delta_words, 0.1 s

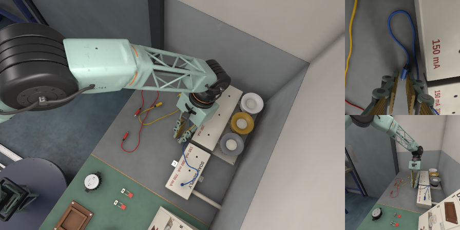R 70 937 232, -23 92 -32, 66 -9 -74, 18. Base. Camera 969, 4 94 33, 100 -4 0

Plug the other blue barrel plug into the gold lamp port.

R left 5 down 2 away 8 tipaway 3 tipleft 2 B500500500
